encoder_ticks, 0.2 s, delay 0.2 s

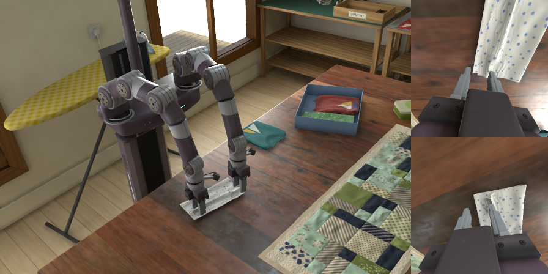R joints -9 61 21 80 -1 17 106, 476 -127 49, 1 0 -100, -99 11 -1, 41. L joints -14 63 21 71 1 23 -84, 496 82 48, 1 -1 -100, -99 11 -1, 39. Torso joints 831. Base. Camera 1474 -809 1214, -66 50 -56, 64 76 -9
1950,2737,2290,2961,2040,2246,3251,41,1893,2770,2289,2860,2059,2314,1097,39,831,0,0,2048

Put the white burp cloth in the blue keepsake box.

1948,2761,2290,2946,2057,2251,3237,48,1875,2803,2281,2833,2060,2332,1114,46,831,0,0,2048
